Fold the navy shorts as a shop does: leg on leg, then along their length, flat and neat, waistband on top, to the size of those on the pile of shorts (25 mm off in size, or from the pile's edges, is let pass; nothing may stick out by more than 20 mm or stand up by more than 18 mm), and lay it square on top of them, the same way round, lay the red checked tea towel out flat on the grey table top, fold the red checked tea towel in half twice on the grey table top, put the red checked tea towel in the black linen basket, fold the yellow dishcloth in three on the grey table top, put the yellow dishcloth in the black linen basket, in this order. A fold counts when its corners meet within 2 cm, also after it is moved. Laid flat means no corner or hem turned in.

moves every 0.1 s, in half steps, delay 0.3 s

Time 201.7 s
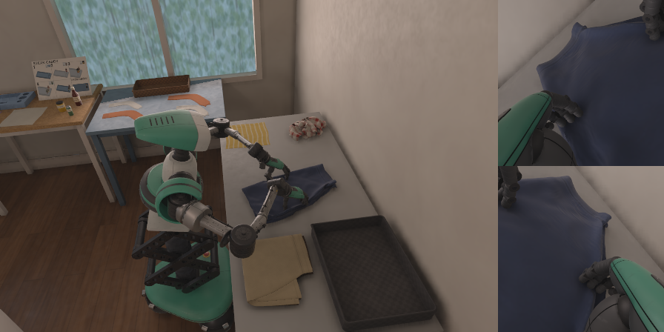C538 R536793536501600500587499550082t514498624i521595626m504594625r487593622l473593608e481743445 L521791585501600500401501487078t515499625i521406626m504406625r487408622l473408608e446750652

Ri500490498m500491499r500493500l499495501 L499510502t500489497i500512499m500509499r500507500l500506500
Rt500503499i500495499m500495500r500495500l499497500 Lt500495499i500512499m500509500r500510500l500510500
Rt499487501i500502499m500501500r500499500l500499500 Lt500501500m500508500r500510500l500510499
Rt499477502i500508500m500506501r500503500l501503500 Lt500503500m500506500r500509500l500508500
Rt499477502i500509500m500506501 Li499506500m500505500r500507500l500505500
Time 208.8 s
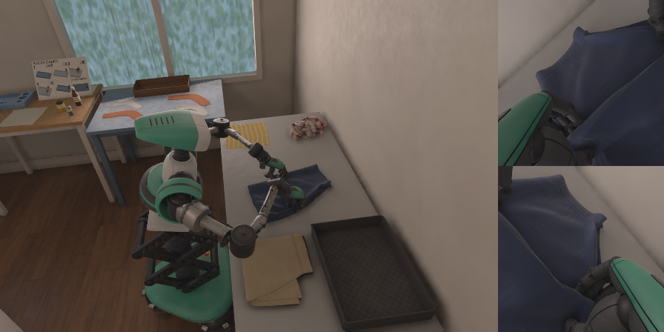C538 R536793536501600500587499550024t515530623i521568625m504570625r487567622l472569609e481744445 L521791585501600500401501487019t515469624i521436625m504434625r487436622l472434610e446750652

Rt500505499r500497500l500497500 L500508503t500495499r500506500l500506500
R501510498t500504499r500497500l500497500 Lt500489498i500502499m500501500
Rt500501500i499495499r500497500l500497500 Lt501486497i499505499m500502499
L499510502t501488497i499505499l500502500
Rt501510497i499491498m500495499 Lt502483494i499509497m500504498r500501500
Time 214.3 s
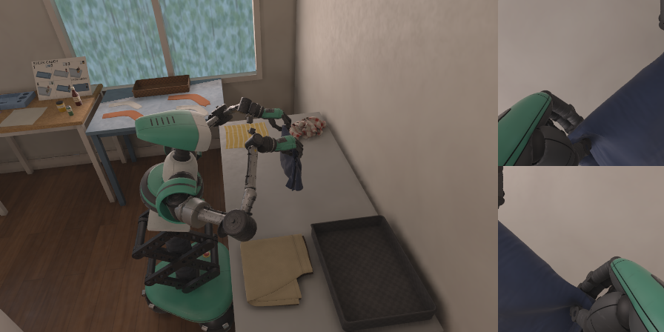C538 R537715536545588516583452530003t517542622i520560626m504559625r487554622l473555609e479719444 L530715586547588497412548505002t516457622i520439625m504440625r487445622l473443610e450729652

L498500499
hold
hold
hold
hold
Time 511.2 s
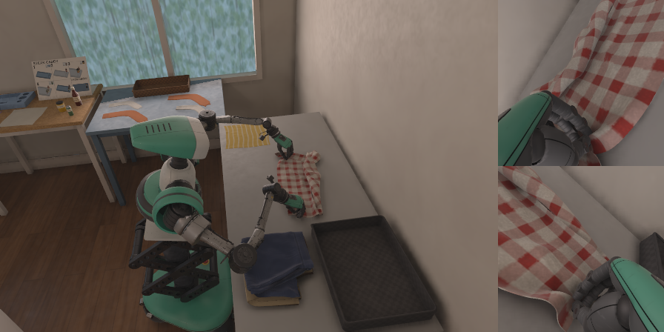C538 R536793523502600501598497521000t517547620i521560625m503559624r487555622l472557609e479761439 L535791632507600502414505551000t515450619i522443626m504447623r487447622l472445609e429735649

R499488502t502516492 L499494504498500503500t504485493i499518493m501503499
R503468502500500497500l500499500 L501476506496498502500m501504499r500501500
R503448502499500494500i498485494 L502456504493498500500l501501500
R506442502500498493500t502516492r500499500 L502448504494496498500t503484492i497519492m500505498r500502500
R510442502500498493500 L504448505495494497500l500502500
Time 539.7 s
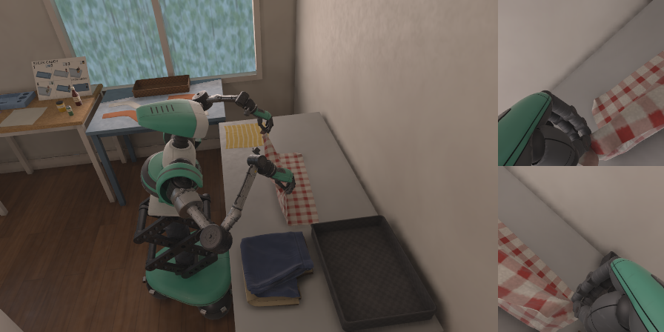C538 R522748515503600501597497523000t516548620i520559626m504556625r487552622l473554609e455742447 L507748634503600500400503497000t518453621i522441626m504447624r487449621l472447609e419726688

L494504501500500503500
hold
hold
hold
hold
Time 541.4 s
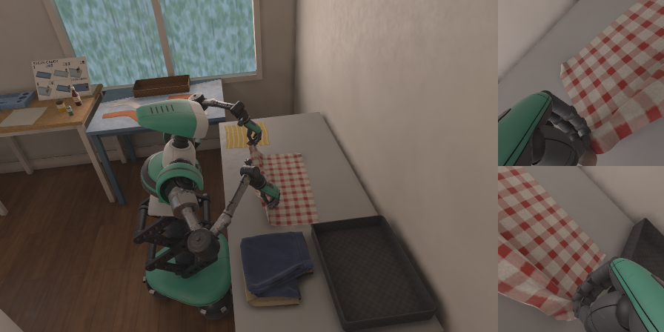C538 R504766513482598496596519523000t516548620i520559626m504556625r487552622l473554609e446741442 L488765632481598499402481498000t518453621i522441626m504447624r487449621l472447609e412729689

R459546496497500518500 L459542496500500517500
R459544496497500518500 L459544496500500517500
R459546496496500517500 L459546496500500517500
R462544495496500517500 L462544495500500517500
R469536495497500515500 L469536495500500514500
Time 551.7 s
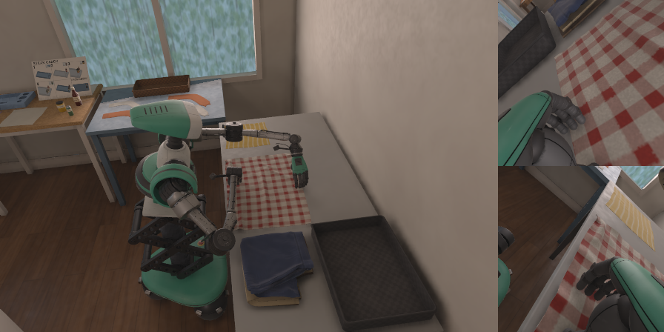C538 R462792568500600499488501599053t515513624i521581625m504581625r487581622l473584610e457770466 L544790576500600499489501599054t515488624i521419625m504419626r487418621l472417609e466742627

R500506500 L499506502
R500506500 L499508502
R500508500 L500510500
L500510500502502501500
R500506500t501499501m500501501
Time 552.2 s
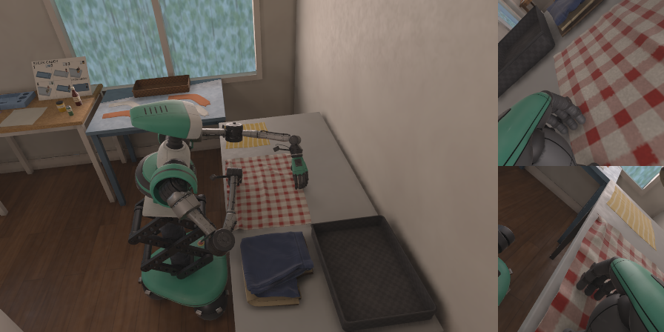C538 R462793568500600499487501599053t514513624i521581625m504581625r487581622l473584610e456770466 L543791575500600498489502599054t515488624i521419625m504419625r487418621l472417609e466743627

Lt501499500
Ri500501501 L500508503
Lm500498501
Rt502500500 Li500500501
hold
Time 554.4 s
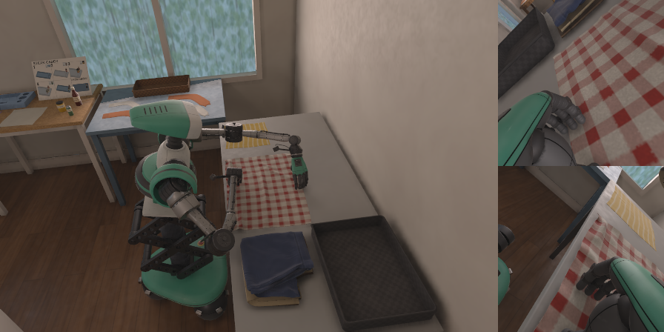C538 R462793568501600500487501599055t516512624i521581626m504582626r487581622l473584610e456770466 L543791575501600498489502599054t515488625i521419625m504419625r487418621l472417609e466743627

Rt501526495i500487498m500492498r500497500l500497500 L499508502t502476496i500512499m500507499r500504500l500503500
Rt501523495i500486498m500491499r500495500l500495500 L499508502t501482496i500511498m500508499r500505500l500505500
R501506498t500509498i500491499m500493500r500493500l500493500 L500508503t500495499i500507499m500506500r500507500l500507500
Rt500501501i500496500l500495500 Lt499502501i500503500r500505500
R500506500t499490503i500503501m500501501r500499500l500499500 Lt499510503i500497501m500499501r500501500l500501500
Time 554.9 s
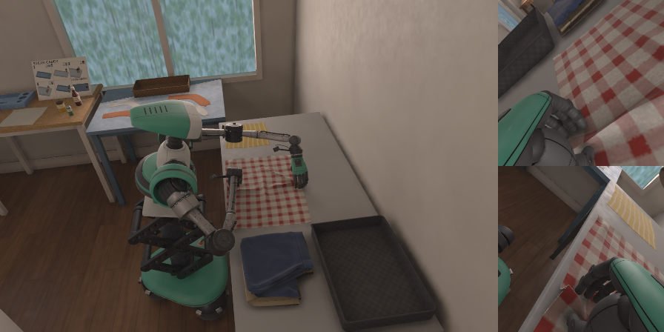C538 R462793568500600499487501599019t516537620i521568624m504573624r487575622l473576610e456770466 L543792575501600498489502599019t517463621i521431624m504427624r487426622l472423609e466744628

Rt499485504i500506501m500502501l500502500 L500508503t499513504i500496502m500499502r500498500
Rt499485504i500507502r500502500 L500510503500500500500t499512503i500495502l500498500
R501506498500500500500t499491503i500504502m500500502r500499500l500499500 Lt500505501m500498501r500502500l500502500
Rt500498501m500501501r500495500l500495500 L500512503499500502500t500497500i500501500m500499500r500505500l500505500
Rt501509498i500496499m500498499r500494500l500494500 Lt501488497i500505499m500502499
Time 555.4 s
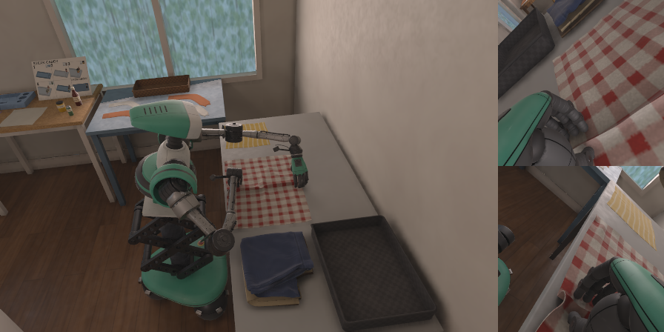C538 R462793568500600500487500599022t516531622i521567624m504569624r487571622l472573610e456770466 L543792575501600497489503599023t515470623i521432624m504430624r487429622l472427609e466743627

R501508498502500501500t502519494i500490497m500495498r500495500 Lt502479494i500511498m500505499
Rt503526491i500486496m500493498 L500510500t503476491i500513496m500507498
Rm500494498l500498500 L500508503500500500500i500510497m500506499r500502500l501502500
R503504500i500492498m500495499r500498500l500497500 Lt501489495i499509497m500505499r500503500l501503500
R503504500500500500500t501511496i499491498m500496500r500497500l500497500 L499508502r500503500
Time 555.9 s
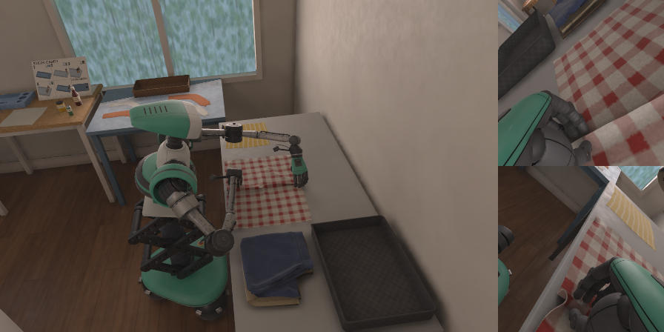C538 R462793568500600501487499599009t516541620i521562623m504567624r487565622l472568610e456770466 L543792575500600496489504599006t516456620i521438624m504433624r487434622l472432609e466744627

R501506498502500501500t501511495i499490497m500497500r500497500l500497500 L500508500500500500500t501489495i499510497m500504499r500503500l500503500
Rt501512494i499489497m500497500r500497500l500497500 Li500511497
Rt501513494i500488497m500497500r500497500l500497500 L502510501499500502500r500502500
Lt502488495i500512497m501504500l500501500
Ri500487496m500498499r500498500l500498500 L502510501500500500500r500502500l500501500
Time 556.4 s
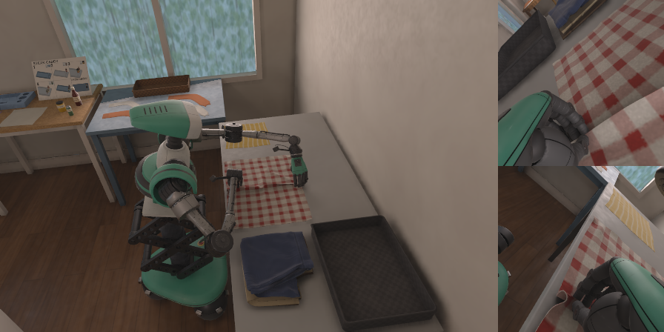C538 R462793568500600502487498599000t517547619i520561624m504560623r487562622l472564610e455770465 L543792576501600495489505599000t516453619i520438623m504437623r487437622l473436609e465744628

Rt501515493i499487496m500497499r500498500l500498500 Lt502487494m500505499l500502500
Lt501486494i499513496r500502500
R500506500i499486496 L499510502l500502500
Ri500486495m500497499r500499500l500499500 Lm501505498
Rt501516492r500499500 L502510501t502485493i500514495m501506498r500501500
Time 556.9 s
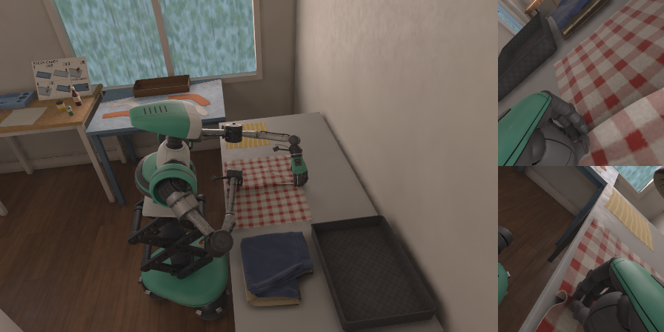C538 R462793568500600502487498599000t517547620i521560624m504558623r487558622l472560610e455770465 L543792576501600494489506599000t517453619i521439624m504439624r487440622l472438609e465744628

R503506500500500500500i500486495m501496499r500498500l500499500 Ll500501500
Lr500501500
R500506500
Rt501517492i498485495l501499500
hold
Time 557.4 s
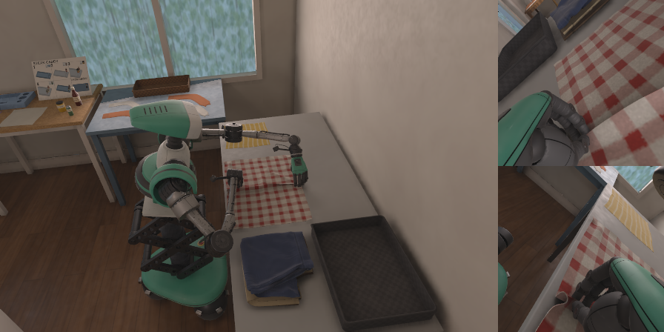C538 R462793568500600503487497599000t517547620i522560625m504557623r487556622l472559610e455770465 L543792576501600494489506599000t517452620i521438625m504439624r487442622l472440609e465744628

Rt502516493i499486495 Lt501486493
R503508500497500500500t501507497i500490497m500499500r500502500l500502500 L500508500t500494497i500510497m500504499r500499500l500499500
Rt499493502i500498499m499503501r500505500l500505500 L500508500502500501500t499510503i500502500m500499501r500495500l500495500
R500508500497500500500t498483503i499504500m499507501r500508500l500509500 L502506501504500501500t498518504i500498500m500497501r500493500l500493500
Rt498483504i499503500m500505501r500505500l500505500 Lt498519504i500496500m500496501
R500506500497500500500t500483503i500509501m500507501r500508500l500507500 Lt499516503i500492501m499492501r500494500l500494500
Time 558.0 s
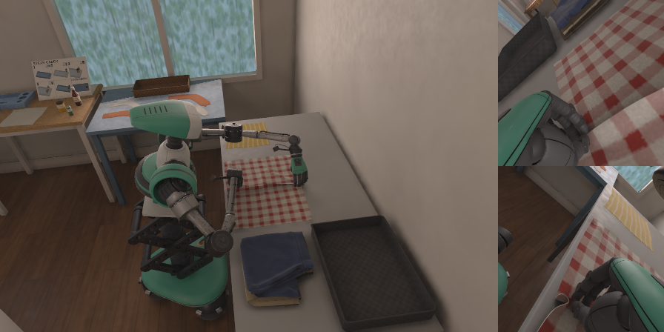C538 R462793568500600502488498599000t516546621i522560625m504558624r487558622l473560610e455770465 L543792575501600494489506599000t516454620i521439625m504439624r487441621l472439609e465744628

Rt500486502i500507501m500504501r500504500l500503500 Lt500510502i500494501m499494501r500497500l500497500
R501508498497500500500t500481501i500511500m500507500r500507500l500507500 L502508501502500501500t500513502i500491501m499491501r500495500l500495500
Rt500485501i500506500m500502500r500502500l500502500 Li500494500r500497500l500497500
R503508500497500500500t501482501i500511500m500508500r500506500l500507500 L500508503503500500500t500516500i500491500m500491500r500494500l500494500
Rt501485501i500507500m500505500l500504500 L500506503t501512500i500499500m501495500r500498500l500497500
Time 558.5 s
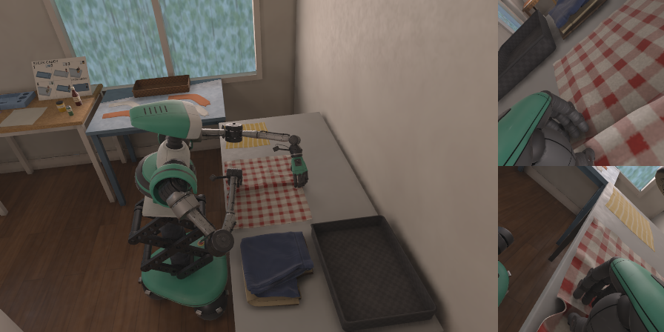C538 R462793568500600501488499599021t515531623i521567625m504566625r487567622l473568610e456770466 L543791575501600496489504599023t515470624i521432625m504432625r487433622l472431609e465744628

Rt501484500i500510500m500509500r500507500l500507499 L500506503502500501500t501515500i500497500m501492500r500494500l500494500
Rt500485500i500508500m500507500 Lt501513500m501493500r500495500l500495500
R500508497t500484500i501510500m500510500r500506500l500506500 Lt501514500i500494500m500490500r500493500l500494500
Rt500485500i501510500m500510500r500506500l500506500 Li500494500l500495500
R501506498m500509500 L502506501t500510499i500492500m500493500r500496500l500496500
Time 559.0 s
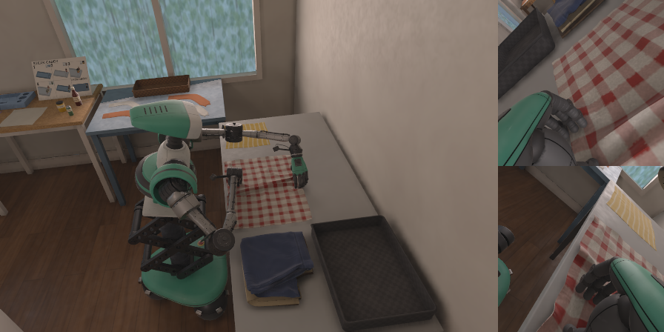C538 R462793568500600499487501599046t515515624i521578625m504575625r487575622l473577609e456770466 L543791576501600497489503599045t515484624i521425626m504422625r487426622l472423609e466744628

Rt500498500i500500501m500501500r500500499l500499500 Li500494499m500496500
R501504498500500500500t501515500i499491500m500494500r500495500l500495500 Lt500499500i500501500m500498500r500501500l500501500
Rt501527498i499485499m500490500 Lt500486500i500508500m500503500r500504500l500505500
Rt502533495i499481498m500490499 Lt501474498i500514499m500506500
Rt501523495i500486498m500491499r500495500l500496500 Lt502467495i499516498m500509499
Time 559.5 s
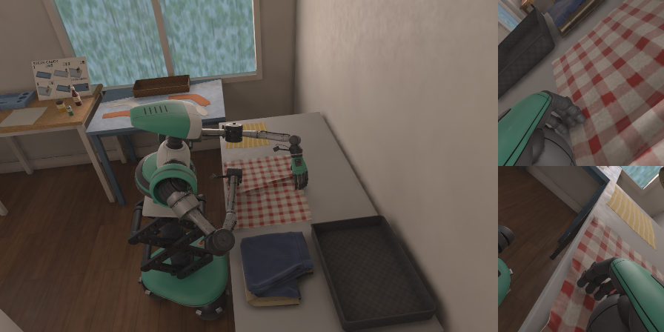C538 R462793568500600499487501599064t515506624i521586625m504584625r487580621l472582609e456770466 L543792575500600498489503599064t516495623i521417625m504414625r487419622l472417609e466743627

Rt500508498m500492499r500491500l500491500 Lt501478496m500508499r500504500l500504500
R500502500t499497501i500496500m500494500r500490500l500490500 L499506502t500493499m500507500r500508500l500507500
Rt499492503i500500501m500497501r500492500l500492500 L499504502t499504502i500503500m500505501r500509500l501509500
Rt499493503m500498501r500495500l500495500 Lt499507503i501501501r500508500
Rt500496502i500500501m500498501r500497500l500497500 Lt499504502i501501501m500503501l500505500
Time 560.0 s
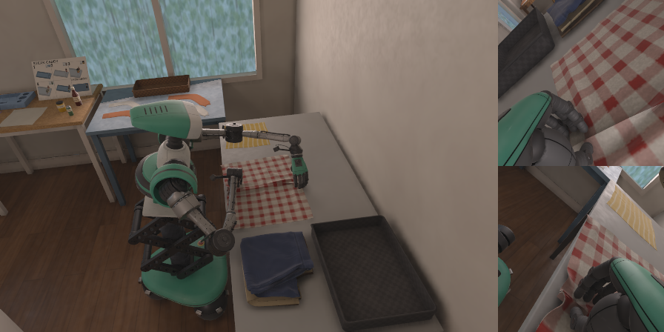C538 R462793568500600499488501599015t516537620i521565623m504568624r487568622l472570609e456770466 L544792575500600497489503599017t517463620i520435624m504425624r487426622l472425609e466744627

Rr500497500l500497500 Li500502501m500503501r500504500l500504500
Rt500498501l500497500 Lt500502500i500501500r500503500
Rm500498501r500497500 Lt500502501i500501500r500503500l500503500
Rt500497501l500498500 Lt500503501m500501500r500503500
Rm500499500 Ll500502500
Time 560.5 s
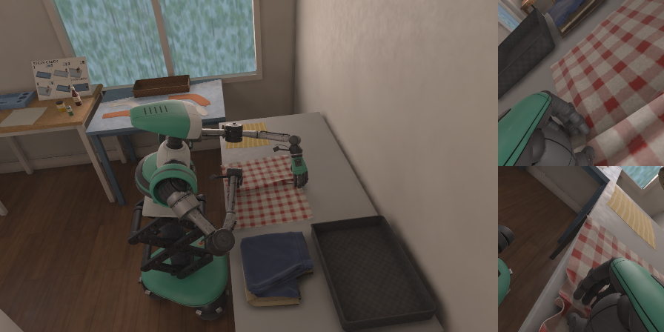C538 R462793568500600499488501599019t515531623i520565624m504565625r487562622l472564609e456770466 L543792575501600497489503599019t516468623i521437625m505430625r487435622l472433610e466744627

Rr500499500l500498500 Lt500503501i500500501
hold
R500502500t500497501 L500504503l500501500
R500498500 L500500503m499501501r500501500
R500492500 L500494503l500501500
R500484500m500499500r500499500 L500486503502498501500r500502500l500501500
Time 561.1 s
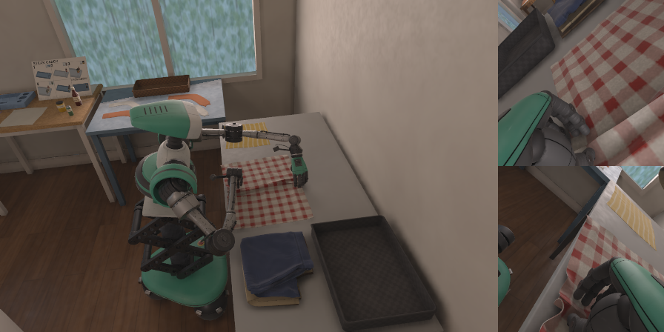C538 R462793568500600499488501599019t515530624i520565625m504564625r487560622l472561609e456770466 L543791575500600497489503599021t516470624i521438625m505431625r487439622l472437609e466743627

R500478500t500496500i501505501m500506500r500508499l500511500 L498480503i500501500m500501500l500501500
R500476497t500491500i501510501m500511500r500515500l500513500 L498478506t499504501i500494500m500499500r500491500l501492500
R500480493t500486500i500515500m500514500r500519500l500519500 L499482509t499510501i500488500m500493500r500484500l500487500
R501486491t500488500i500512500m500512500r500514500l501514500 L499488509t500514500i500483500m500488500r500481500l500485500
R502490494r500509500 L498492506t500512500i500487500m500489500r500487500l500487500
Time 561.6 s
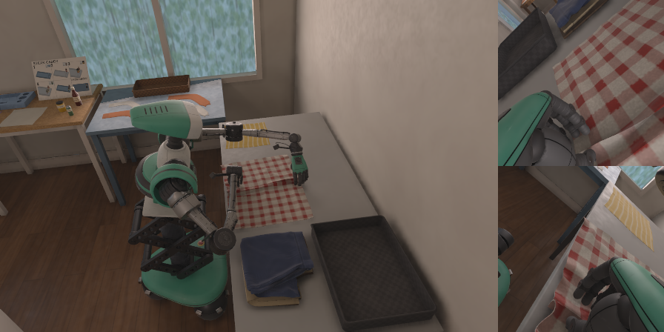C538 R462789568500600499488501599026t515526624i521567625m504567625r487563621l472567609e457769467 L543788576500600498488502599022t515472624i521438626m504432626r487440622l472438609e466742628

Rr500504500 L499496504r500493500l500491500
Rl500501500
Ll500498499
hold
Rt500502500i500499500r500498500l500498500 Ll500499500
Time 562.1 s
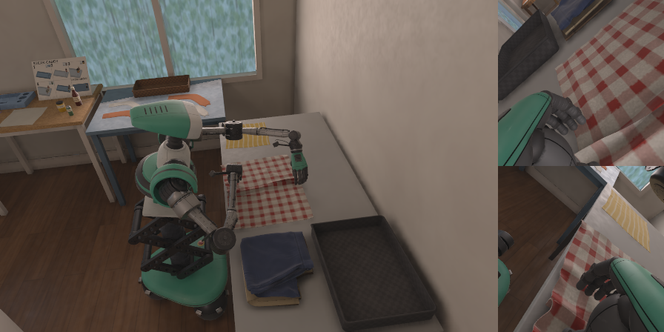C538 R463787567500600499488501599054t515512624i521581625m504581625r487582622l473584609e458768466 L543786578500600498488502599053t515487625i521419626m504419626r487419622l472417609e465741630

R499500494500498500500t500507500i500497500m500499500
R501502488t500501500i500499500m500500501 L499500502
R502506484499498502500i500499500m500499500 L499504502501498498500
R502510487499498502500t500498500m500499500 L500508503
R500518493 L499514502
R500520497 L500516500
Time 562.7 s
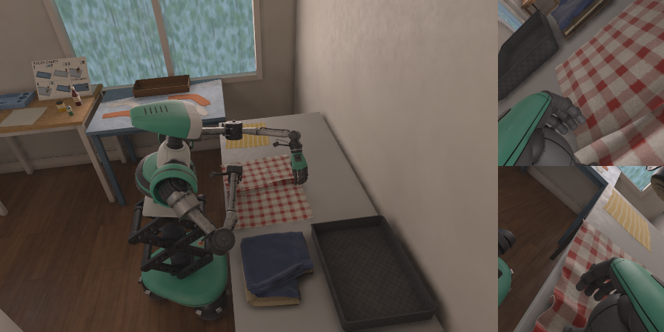C538 R463787565500600499486501599050t515515624i521580625m504581626r487580622l473582609e457767464 L543786578500600498488502599053t515487625i521419626m504419626r487419622l472416609e465742631

R500516500 L500514500
R500510500 L500508500
L498504499
hold
hold
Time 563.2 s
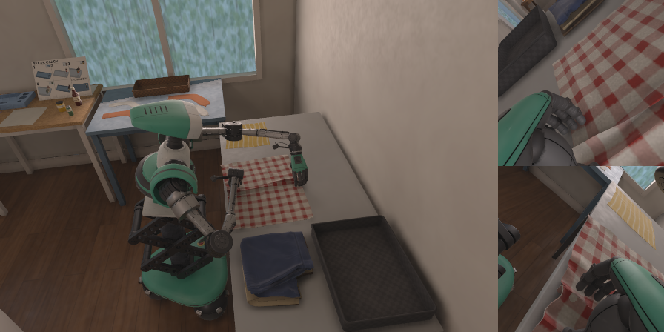C538 R463791564499600499486501599050t515514624i521579625m504580625r487580622l473582609e455768463 L543790579500600499488501599053t515487625i521419626m504419626r487419622l472416609e465743631

R500500500
R500502500 L500502500
R499504502 L500504500
R500506500 L500506500
R500506500 L500506500
R500506500 L500508500
R500506500 L499508502
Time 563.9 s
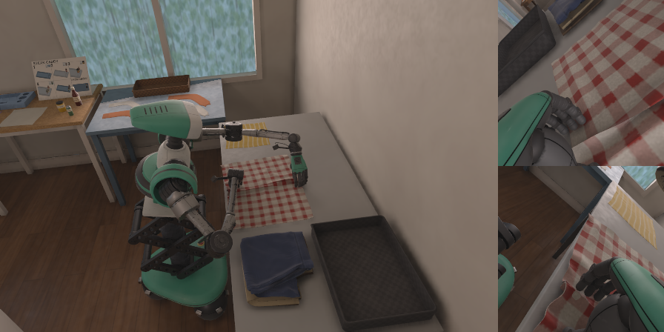C538 R463792564499600499486501599050t515514624i521579625m504580625r487580622l473582609e454768463 L543791578500600499488502599053t515487625i521419626m504419626r487419622l472416609e465744630

R500508500 L499510502
Lm501499500
R500506500
Lt501500499
Lm500499500
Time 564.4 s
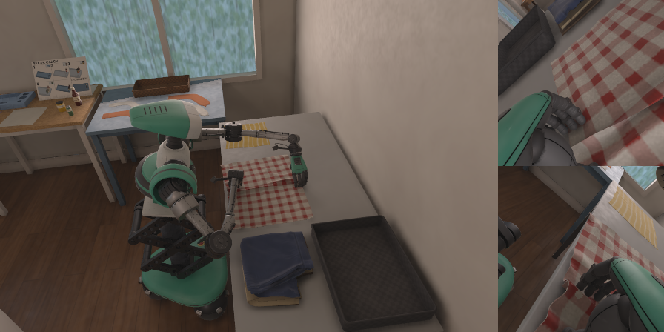C538 R463793564500600499486501599050t515514624i521579625m504579625r487580622l473582609e454769463 L543791578501600498488502599053t514488625i521419626m504419625r487419622l472416609e465744630

hold
Li501499500
Ri500501500 L500508500m500498500
Rt501501500
Lm500498501
Rt501500500i500502500m500502501r500501500l500501500 Lt501499501i500501500m500500501
L499508502500500500500m500501501l500501500
R501504498t501502500i500499500m500499501r500498500l500499500 Lt500498500i500502500r500502500
Rt501506500i500497500m500499500r500493500l500494500 L499510502499500502500t500496500m500501500r500505500l500506500
R500506500t501512499i500493500m500497500r500494500 Lt501485498i500507499m500504499r500506500
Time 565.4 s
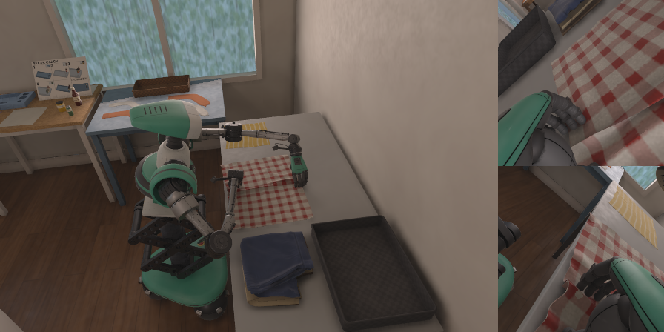C538 R463793564500600499486501599051t515514624i521580625m504579625r487581622l473582609e454769463 L543791578501600498488503599054t515488624i521419625m504419625r487419622l472416609e465745631

Rt501517497i500491499m500495499r500495500l500495500 Lt502473495i499513498m500507498l500505500
Ri500492499m500495499r500497500l500496500 L500508500t503470493i499515497m500509498r500503500l500503500
Rt500510498i500493499m500495499r500495500l500495500 Li500512498m500509499r500505500l500505500
Rt500502500m500496500r500495500l500495500 L502506501t500495500i500506500r500507500l500507500
R501504498t500499501i500497500r500496500l500496500 L500506500t499505503i500501501m500504501r500508500l500508500
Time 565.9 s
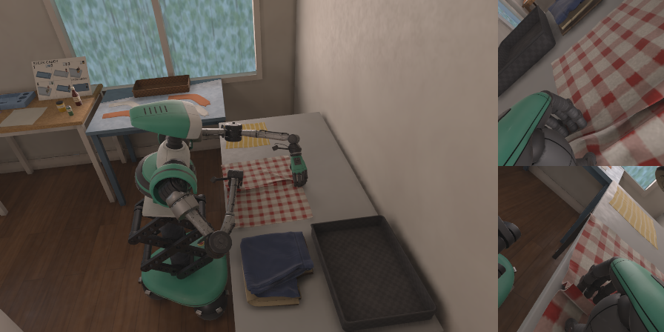C538 R463793564500600499486501599032t516527623i521573625m504575624r487574622l473576609e454769463 L543792578501600497488503599027t516469622i521429624m504424624r487425622l472423609e465745631

Rt500499501i500498500m500497501r500496500l500497500 L499508502500500500500t499508503r500506500l500506500
R501506498500500500500t500502500i500497500m500497500l500497500 Lt499508502i500498501m500501501r500503500l500503500
Rt500505499i500496500m500497500r500497500 L500510503t499508503i500496502r500499500l500499500
R501506498500500500500t501512497i500492499m500495500l500497500 L500510503500500500500t499509503i501495502m500500502r500497500l500497500
Rt501513496i500492498m500495499r500498500 Lt500506503i501496502m500499502r501500500l501500500
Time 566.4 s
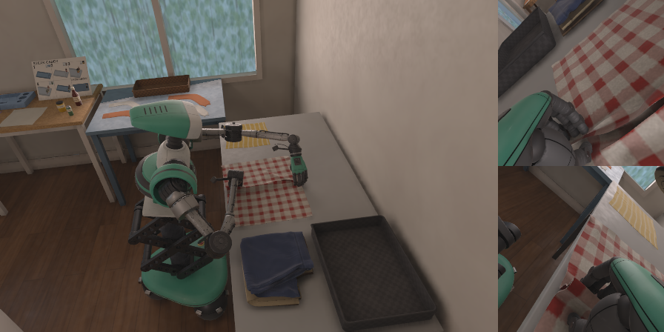C538 R463793564500600500486500599022t516532622i521567624m504569624r487567622l472569609e454769462 L543792578501600496488504599014t516464621i520438623m504432624r487434622l472433610e465745631

R502506497500500500500t501516494i500490497m500494498r500497500l500497500 L500512503499500502500t500503502r500503500l500503500
Rt501512496i500491498m500495499r500496500l500497500 Lt501492498i500504499m500501499r500505500l500505500
R503506500t501511496i500491498m500495500l500497500 Lt502482494i499511497m500505498r500504500l500504500
R503506500502500501500t501511495m500496500r500497500l500497500 L500512500500500500500t503476490i499514495m500507497r500503500
Rt501513494i499489497m500496499r500497500l500496500 L500508503m500506499
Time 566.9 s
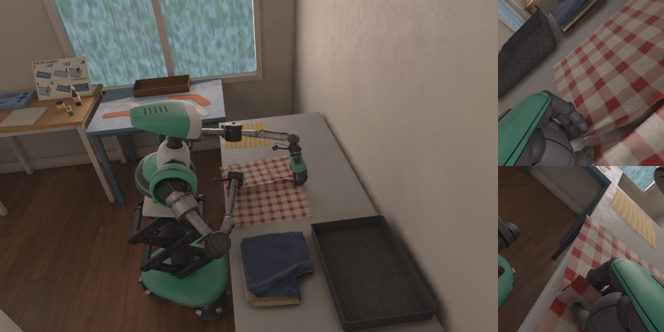C538 R463794564500600501486499599001t517545619i521559623m504562623r487563622l472565609e453769462 L543792578501600495488505599018t515467623i521435625m504433625r487435622l472433610e465745631

Rm500497499r500497500 L500508503497500500500i500510497r500502500l500502500
R501506498500500500500t501514494i499488497m500497500r500497500l500497500 Lt502486494m500504499
Ri500488496 Lr500502500l500502500
Rt502515493i500487496m500497500r500498500l500498500 L500510503t502485493i499512497m500504499r500502500l500502500
Rt502516492m500496499r500498500l500498500
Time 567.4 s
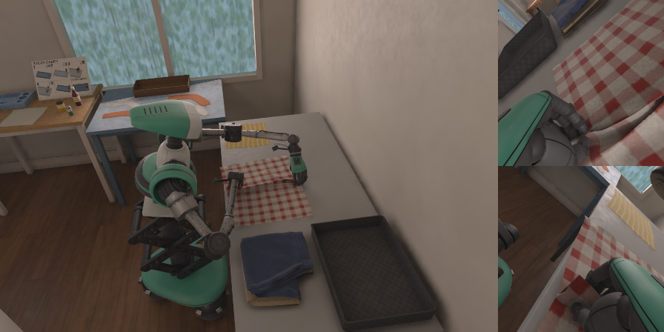C538 R463793564499600502485498599000t517545620i520558624m504557622r487558622l472560609e452769461 L543792578501600493488507599001t516455620i521441623m504439623r487439622l472437610e464746631

Ri499486495r500498500 Lt502484493m500504499
Rt501517492r500498500l501498500 Li499513496m500504499r500502500l500502500
Ri499486495m501497499 Lt502483492m500505499
Lt502482492
Rt502518492 L502510504i500514495r500501500l500501500
R501506498i499485495m500496499r500499500l500499500 Lm501505498r500501500
Lt502481491r500502500l500501500
Rt502519491i499484494r500499500l500499500 Li499515495
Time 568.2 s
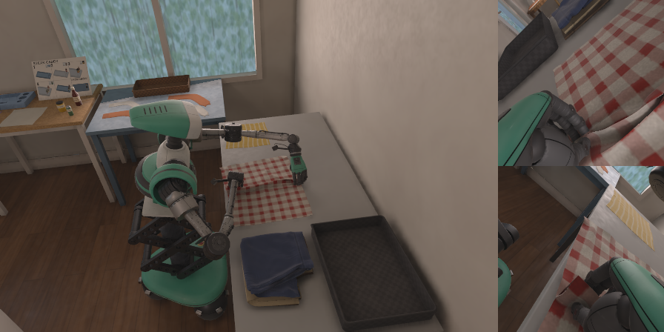C538 R463793564500600503486497599000t517545621i521558624m504555623r487554622l473556610e452769461 L543792578501600493488507599000t516456621i520441624m504441624r487443622l472441610e464746631

Rm500495498r500498500l500499500
R503508500500500500500i500483494l500499500 Lt502481491l500501500
Lm500505498
Rt502520490
R500508500l500499500 Lm500506498
Rm501495498 Lt502482491m500505498
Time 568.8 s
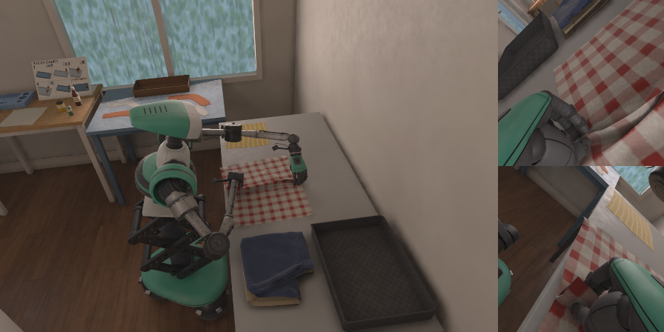C538 R463793564500600503485497599000t517545622i521557625m504554624r487552622l473554610e452769461 L543792578501600493488507599000t516456621i522441625m504441624r487445622l472443610e464746631

L500508503t500493496i499508497m500501499r500497500l500496500
Rt501521490 Lt499508502i499499500m500496501r500492500l500494500
Rr500499500 L502506501504498501500t499516503i499494501m500493501r500490500l500494500
L502504501t499517503i500493501l501493500
Ri498483493 L502502501t499515502i500492501m500494501
Rl500499500 L500502503502498501500t499512502i500495501m500498501
Rt501521489 Lt500509501i500499500l500499500
